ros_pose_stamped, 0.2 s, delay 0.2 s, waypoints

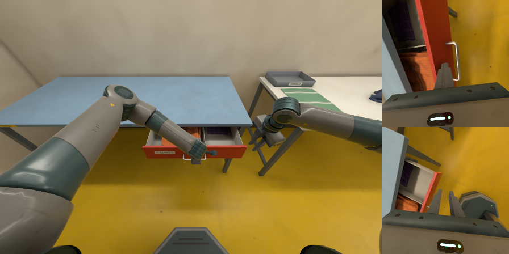R 516 -313 911, 17 0 -98, -95 -27 -17, 24. L 581 -27 756, 52 0 -86, -86 0 -52, 0. Base. Head 0 45. Camera 136 -2 1426, 71 0 -71, 0 -100 0
right_pose: {position: {x: 0.5157, y: -0.3126, z: 0.9111}, orientation: {x: -0.794, y: 0.602, z: -0.069, w: 0.054}}
right_gripper: {position: 0.0241}
left_pose: {position: {x: 0.5808, y: -0.0271, z: 0.7564}, orientation: {x: -0.681, y: 0.681, z: -0.190, w: 0.190}}
left_gripper: {position: 0.0000}
base: {forward: 0.0000, left: 0.0000, turn_left: 0.000}
head: {pan: -0.001, tilt: 0.784}

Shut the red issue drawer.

right_pose: {position: {x: 0.5163, y: -0.3125, z: 0.9110}, orientation: {x: -0.794, y: 0.602, z: -0.066, w: 0.056}}
left_pose: {position: {x: 0.6567, y: -0.0259, z: 0.7568}, orientation: {x: -0.682, y: 0.676, z: -0.197, w: 0.199}}
left_gripper: {position: 0.0001}
base: {forward: 0.0003, left: 0.0000, turn_left: 0.000}
